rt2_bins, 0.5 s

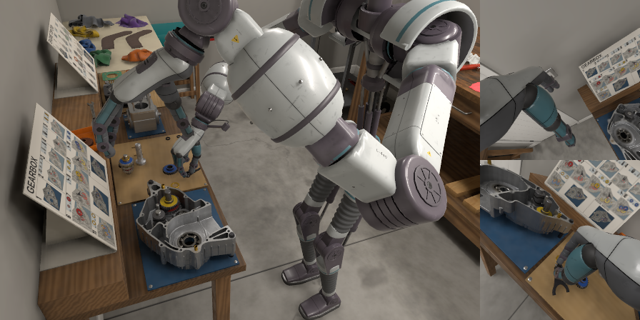R 578 -140 51, 2 5 -100, 95 30 3, 1, tips 21 42 153, 24 73 155, 9 55 79. L 729 302 521, 0 0 -100, -100 0 0, 119, tips 22 14 152, 30 -130 154, 6 -130 154. Base. Camera 773 870 895, -29 -74 -61, -94 35 3

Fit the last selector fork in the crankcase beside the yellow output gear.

0 129 129 161 128 128 128 255 128 128 128 128 128 128 128 128 128 128 128 128 128 128 128 0 128 128 128 128 128 128 128 128 128 128 128 128
